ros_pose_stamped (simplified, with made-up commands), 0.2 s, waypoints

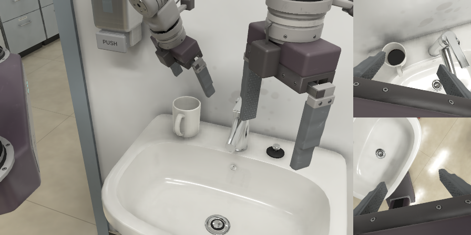R 472 -307 1139, 0 0 -100, 0 -100 0, 110. L 528 67 1033, 45 18 -87, 27 -96 -6, 110. Camera 197 -613 1422, 33 77 -55, 92 -39 0
right_pose: {position: {x: 0.4723, y: -0.3075, z: 1.1391}, orientation: {x: -1.000, y: 0.000, z: 0.001, w: 0.000}}
right_gripper: {position: 0.1100}
left_pose: {position: {x: 0.5280, y: 0.0667, z: 1.0333}, orientation: {x: -0.960, y: -0.125, z: -0.243, w: 0.065}}
left_gripper: {position: 0.1100}

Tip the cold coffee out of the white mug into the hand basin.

right_pose: {position: {x: 0.4727, y: -0.3075, z: 1.1389}, orientation: {x: -1.000, y: 0.000, z: 0.001, w: 0.000}}
left_pose: {position: {x: 0.5211, y: 0.0707, z: 1.0151}, orientation: {x: -0.947, y: -0.159, z: -0.270, w: 0.075}}
